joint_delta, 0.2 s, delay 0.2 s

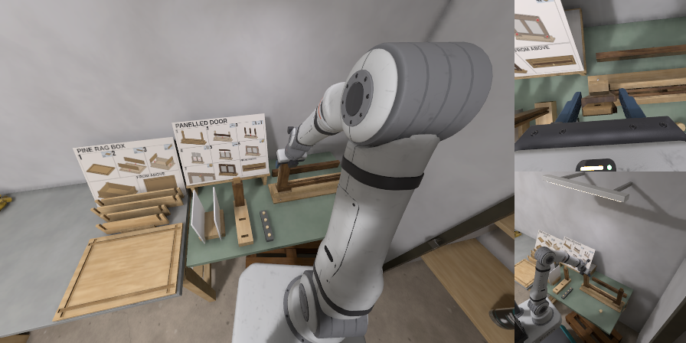R joints -5 14 125 13 18 -21, 554 61 225, 40 11 -91, 25 -97 0, 63. Torso joints 535. Base. Camera 3 155 766, 68 4 -73, 6 -100 0

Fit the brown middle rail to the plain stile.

R481413555459529558500
